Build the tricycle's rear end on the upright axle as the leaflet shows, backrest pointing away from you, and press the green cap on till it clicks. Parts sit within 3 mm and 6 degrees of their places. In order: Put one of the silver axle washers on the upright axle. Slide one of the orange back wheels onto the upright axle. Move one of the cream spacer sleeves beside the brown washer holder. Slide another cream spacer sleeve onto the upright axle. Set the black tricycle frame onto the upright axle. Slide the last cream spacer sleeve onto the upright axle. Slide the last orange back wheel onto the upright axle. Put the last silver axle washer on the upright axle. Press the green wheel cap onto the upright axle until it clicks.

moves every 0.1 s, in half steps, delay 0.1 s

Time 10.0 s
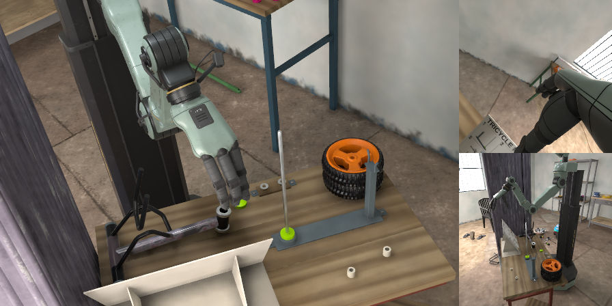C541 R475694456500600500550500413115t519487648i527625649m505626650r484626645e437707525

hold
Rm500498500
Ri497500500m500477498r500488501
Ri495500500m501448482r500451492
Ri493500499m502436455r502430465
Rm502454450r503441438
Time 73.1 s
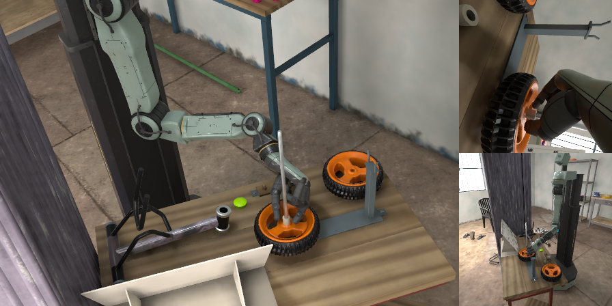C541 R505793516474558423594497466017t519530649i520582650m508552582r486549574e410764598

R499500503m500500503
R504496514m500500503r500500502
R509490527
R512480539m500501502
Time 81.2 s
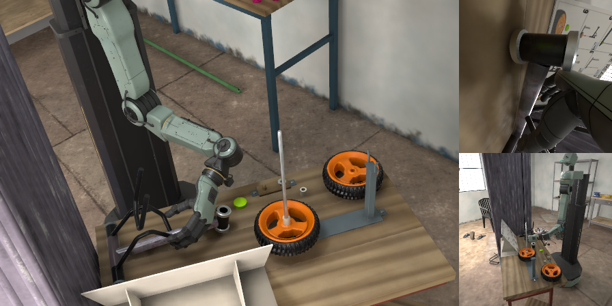C541 R425803521411541478527507404089t519502649i527610650m505610650r484611645e401764615

R462518491t500504500m500499500
R462518491t500511501i500493501m500497500
R467516492t500501500i500499500m500499500
R475512494i500501500
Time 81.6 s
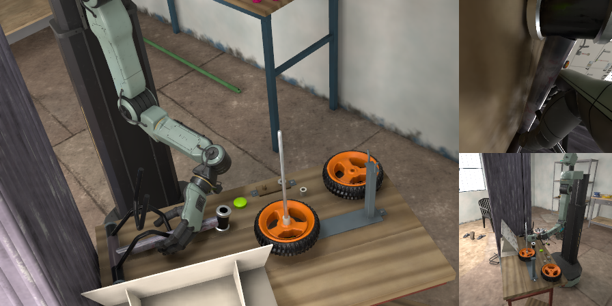C541 R417807519411541479527507404076t519510649i527603650m505607650r484608645e397764618

R486506497
hold
Ri500501500
hold
Rt500502500i500499500m500498500r500498500
Rt500505500i500496500m500495500r500495500
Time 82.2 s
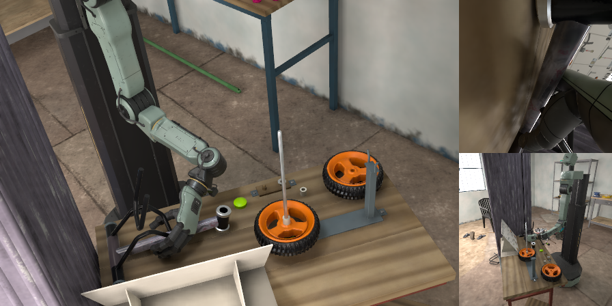C541 R414808518411541478527507404081t519506649i527606650m505607650r484608645e395764619

Rr500495500
Rt500505500i500495500m500495500r500495500
Rt500504500i500495500m500495500r500495500
Rt500504500i500495500m500495500r500495500
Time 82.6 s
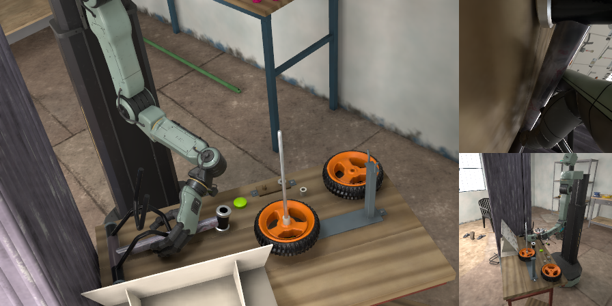C541 R414808518411541478527507404070t519512649i527601650m505601650r484601645e395764619

Rt500504500i500495500m500495500r500495500
Rt500504500i500495500m500495500r500495500
Rt500504500i500495500m500495500r500495500
Rt500504500i500495500m500495500r500495500
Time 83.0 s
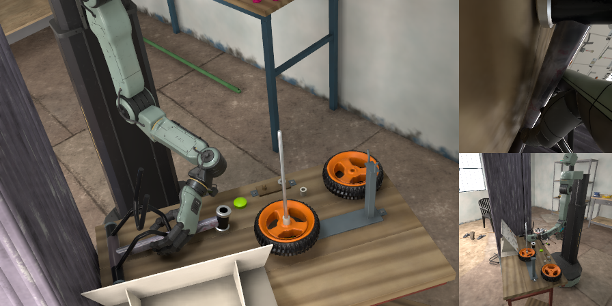C541 R414808518411541478527507404059t519516649i527595650m505594650r484595645e395764619

Rt500504500i500495500m500495500r500495500
Rt500504500i500495500m500495500r500501500
R498500501t500504500i500495500m500495500r500502500
Rt500504500i500495500m500495500
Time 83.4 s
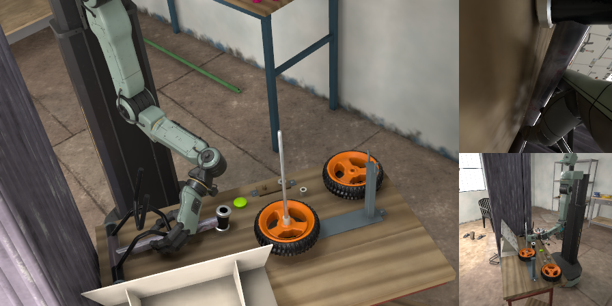C541 R414808518411541478527507404048t520521649i527588650m505588650r484592645e395764619

Rt500504500i500494500m500495500
Rt500504500i500494500m500495500
Rt500504500i500494500m500495500
Rt500504500i500494500m500495500
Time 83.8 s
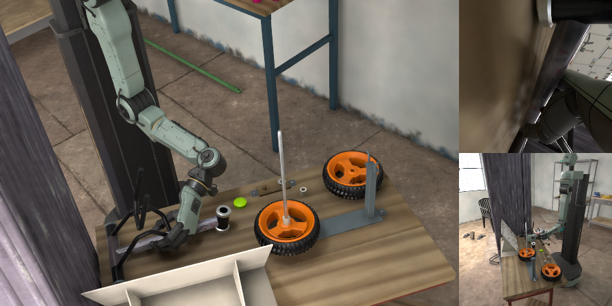C541 R414808518411541478527507404036t520526649i527581650m505581650r484594645e395764619

Rt500504500i500499500m500495500
Rt500505500m500495500
Rt500505500m500495500
Rt500505500m500495500
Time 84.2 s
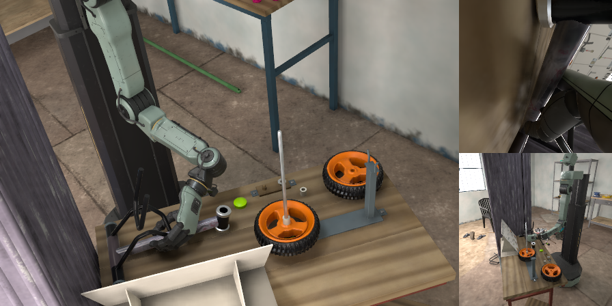C541 R414808518411541478527507404028t520531649i527580650m505575650r484594645e395764619

Rt500504500m500500499
Rt500504500
Rt500504500
Rt499504500
R500500500t499504500
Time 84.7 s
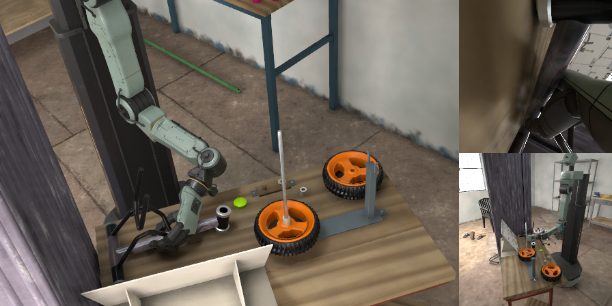C541 R414808518411541478527507404022t520537649i527581650m505575650r484594645e395764619

Rt500508497i500493498m500498499r500499500
Rt502517494i500487496m500495498r500497500
Rt503525490i500483495m500492497r500496500
Rt503524491r500496499
Rr500496499
Rr500497500
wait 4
R500494500
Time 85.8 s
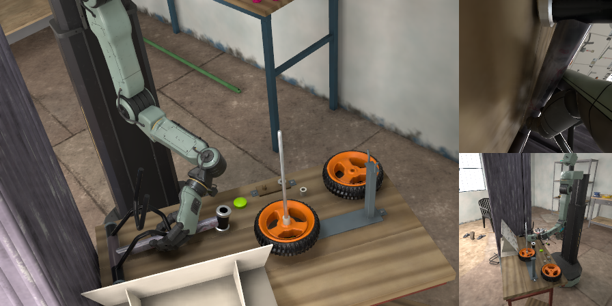C541 R414808518411540478527507404017t520539648i528578650m505574649r484590645e395764619

R500486500e498486501
R500474500e500472500
R503464501e500464500
R501456502m501497498r500497500e500462500
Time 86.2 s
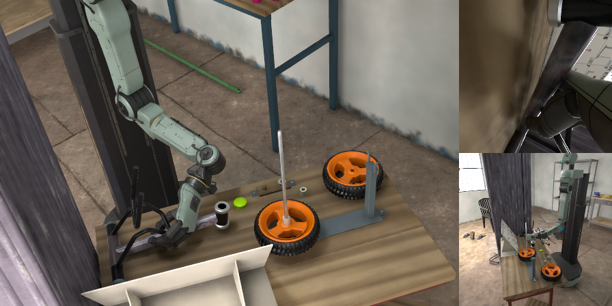C541 R414804518411541478527507404016t522540648i528579650m505571648r484589645e395761619

R503444501e498460501
R502444499t500522492i498483495m500498500r500497500e498460501
R500452500e500460500
R500454500e500460500
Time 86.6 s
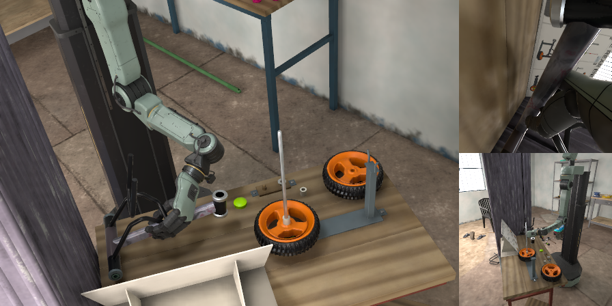C541 R414794518412541478527507404016t522540648i528580650m505571648r484586645e395753619

R501458502t499522492i499482494r500498500e500460500
R501458502e500460500
R501456502e500460500
R502456499e500460500
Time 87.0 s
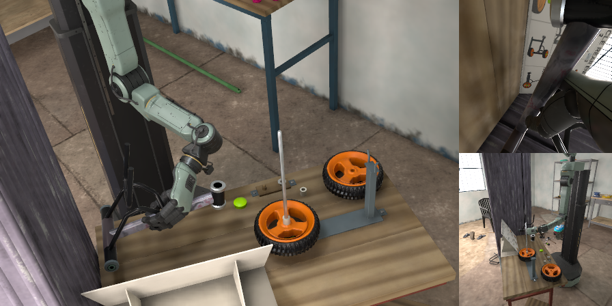C541 R414785518412541478527507404015t522540648i528580650m505570648r484585645e395744619

R500460500e502460499
R500458500e500460500
R501458502e500460500
R501456502e500460500
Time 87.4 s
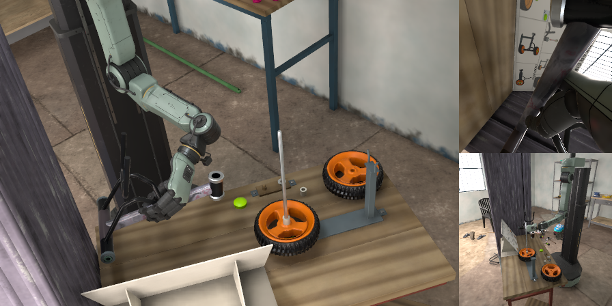C541 R414776518412541478527507404015t522540648i528580650m505570648r484585645e395735619

R501454502e500460500
R501458502t498522492m501500500r500498500e500460500
R500460500e500460500
R500458500e500460500
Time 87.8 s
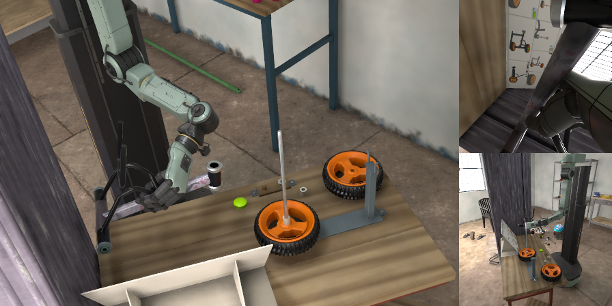C541 R414767518412541478527507404015t521541648i529580650m505570648r484585645e395726619

R501454502e500460500
R501456502e500460500
R501458502e500460500
R500458500e500460500
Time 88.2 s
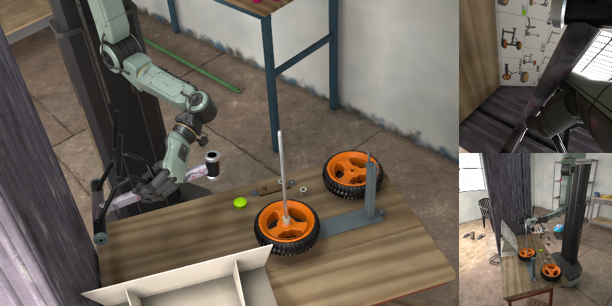C541 R414758518412541478527507404015t521541648i529580650m506571648r484585645e395717619

R500458500e500460500
R501462502i498481494r501497499e502460499
R501470502e502460499
R501478502e502474499
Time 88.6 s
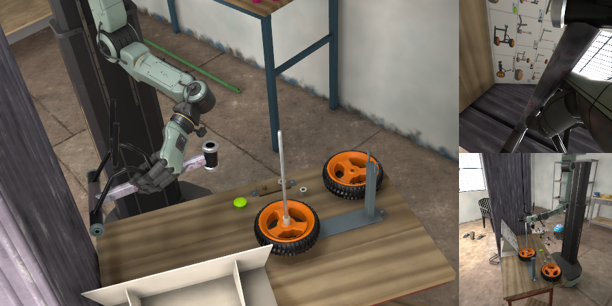C541 R414750518411541478527507404015t521541648i528580650m506571648r484584645e395708619

Rr500499500e500490500
hold
R500496500
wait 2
R516484507502492508500
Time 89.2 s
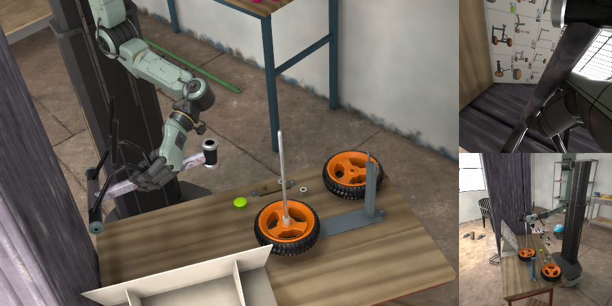C541 R414748518412541478527507404015t521541648i528580650m506571649r484584645e395704619

R533472513506486517500
R548462518510482524500
R556454520513478529500
R560450522514476534500
